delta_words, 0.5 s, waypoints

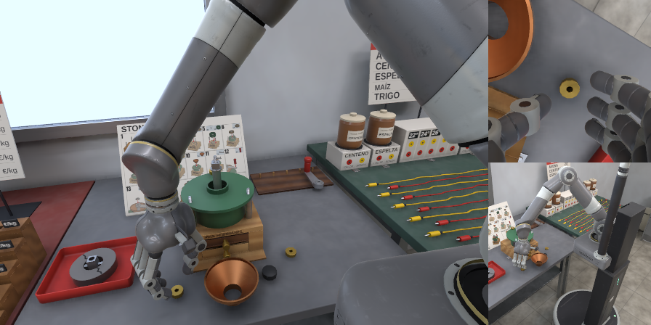R -166 464 413, -3 100 -2, -80 -3 -60, 38, tips 0 -32 176, 30 30 179, 0 30 178, -30 30 179. Base. Camera 533, -1 44 90, 100 3 0

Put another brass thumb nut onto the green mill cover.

R left 2 down 45 tipaway 0 close 1t500500500i500500500m500499499r500499499 B500500500
